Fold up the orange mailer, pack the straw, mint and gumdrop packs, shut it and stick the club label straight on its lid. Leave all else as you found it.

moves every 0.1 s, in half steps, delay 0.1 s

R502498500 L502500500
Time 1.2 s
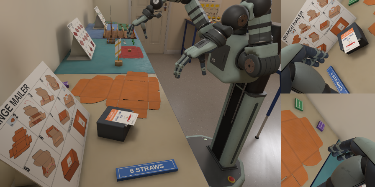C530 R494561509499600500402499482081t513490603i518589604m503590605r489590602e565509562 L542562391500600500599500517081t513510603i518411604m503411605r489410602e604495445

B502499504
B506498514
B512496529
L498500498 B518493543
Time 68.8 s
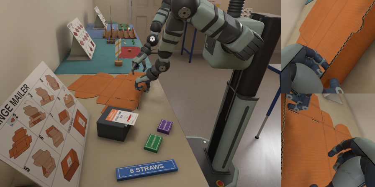C530 R498610498499600499415498447038t513505596i513575599m505537563r492534556e540520565 L503622460500600500593500464006t515476591i515449592m505463563r491466555e534512416

R524504502502528498500t500504496i500496494 Lt500497500i500505500
R522502500500530498500t500504497i500496495 Lt500497500i501505500
R522502500500530500500t500504498i500496497 Lt500497500i501505500
R522504500502528500500t500502500i500498500m500500499 Lt500496499
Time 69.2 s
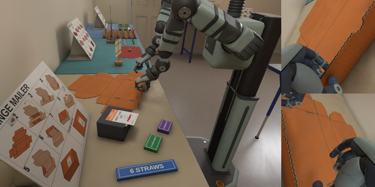C530 R503611498500600499406499467030t513510591i513569592m505537563r492533556e538519559 L504622460500600500593500464000t515472591i516455592m505463563r491466555e534513416

R522502502502528500500t500506499i500494499m500500498r500501498 Lt500496499
R522502502500530500500t500503500i500497500m501500500r500501500 L502500500t500499499i500502499
R522502502500530500500t500504500i500495500m500500501 Lt500496497i501506496m500500498r500500499
R522502500500528500500i500495500m500500501r500500501 Lt501492496i502509494m500500497r500500497
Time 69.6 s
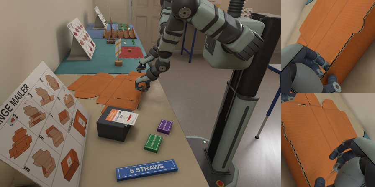C530 R507612499500600499401500488023t513515590i513565591m505536562r492534555e536516549 L504622460500600500593500464000t515470591i516456592m505463563r491466555e534513416

R520506500500526500500i501495500 Lt501491495i502509494
R518510502502524500500t501502500i501495500 Lt501490495i502509494m500500497r500500498
R514520501502516500500t501502500i501496500 Li502509494r500500498
R510528501500510500500t501504500i501495500e488528481 Lm500500497r500500498
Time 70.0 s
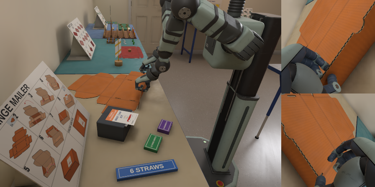C530 R511613498500600500400500506018t514517591i514558592m505537563r492534555e534517539 L503622460500600500593500464000t515470590i516457591m505463559r491466552e534513416

R506534503t500504500i500496500 Lr500500498
R502534502t500504500
R502522500t500503500 Lm500500498r500499498
R502508500t500503500
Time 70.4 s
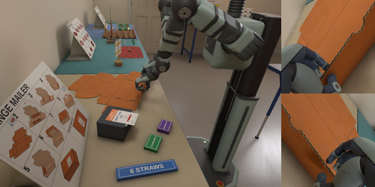C530 R511620499500600500400500509011t514522591i515554592m505537563r492534555e532523537 L503622460500600500593500464000t515470590i516458591m505463557r491466550e534513416

Rt500500499i500498500
Rt500502499i501495499m500500498r500500499 Lm500500498r500499498
Rt500502500i500497500m500501500r500499500
Rt500504500i500495500m500500501
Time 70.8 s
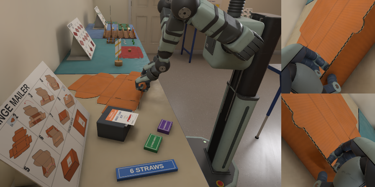C530 R511621499500600500400500509007t514524590i515551591m505537561r492534555e532523537 L503622460500600500593500464000t515470590i516457591m506463554r491465548e534513416

Rt500504500i500496500m500500501 Lm500499498r500499499
Ri500495500
Rt500503500i500495500
Rt500503500i500495500
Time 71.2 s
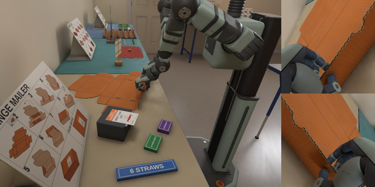C530 R511621499500600500400500508001t514528590i515547592m505537562r492533555e532523537 L503622460500600500593500464000t515470590i516457591m506462552r491464547e534513416

Rt500503500
Rt500499500i500499500
Rt501503498i501496497m500500499r500501499
Rt501507496i501493495m500500497r500500498 L504498502500498500500
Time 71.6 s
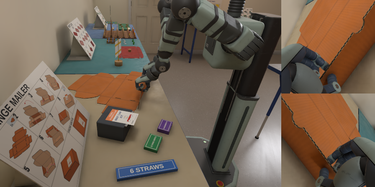C530 R511621499500600500400500508000t514529590i516543592m505536562r492534555e532523537 L503622460500600500593500464000t515470590i516457591m506462552r491464547e534513416

R506498505500494500500t501509495i502492494r500500497 L512498505500494500500
R509498509500490500500m500500497 L521500510500490500500
R509498511500488502500t501510496i502492495m500500497r500500498 L527500512500488500500
R509498509500486500500r500500498 L527498512500488498500
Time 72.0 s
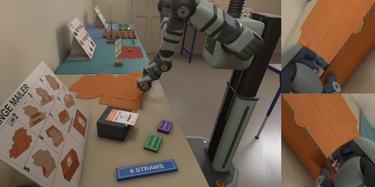C530 R513621500500600500400500503000t515530590i516542591m505537559r492534552e533523540 L507622461500600500596500470000t515469590i516457592m506462552r491464547e534512420

R507498509500486500500m500500497r500500498 L527498512500488498500
R507500509500486500500r500500498 L525500512500488500500
R507500509498486500500 L527500512500488500500e495504536
R507500507498488500500i502491494m500500498r500501498 L525498512502488500500
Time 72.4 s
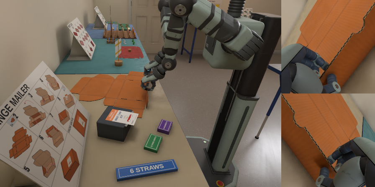C530 R514621503500600500400500492000t515531590i516543592m505537556r492534550e534522547 L512622463500600500598500479000t515469590i516457592m506462552r491464547e534512427

R506500503 L517498510
L508500505500496500500
R504500496500498500500m500500498r500501499
hold
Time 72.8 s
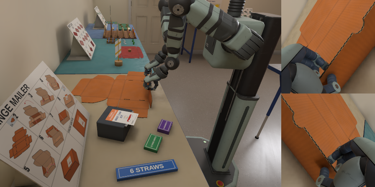C530 R514621503499600500401499489000t515531590i516543592m505537554r492535548e534522550 L514622463500600500599500483000t515469590i516457592m506462552r491464547e534512431

hold
Rr500501499 B499499502
B496491511
B492477527
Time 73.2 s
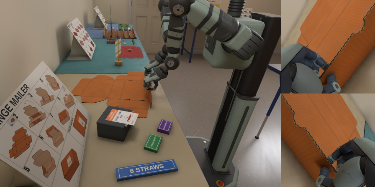C530 R514621503499600500401499488000t515531590i516543592m505537553r492536547e534522550 L514622463500600500599500485000t515469590i516457592m506462552r491464547e535512431

B488465540
B486462544
L505498510 B489469535
B494483519
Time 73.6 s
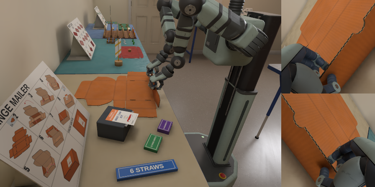C530 R518621507499600499403499476000t515531590i516543592m505537553r492536547e532522554 L523622467500600500600500496000t515469590i516457592m506462552r491464547e546512436

hold
hold
hold
hold
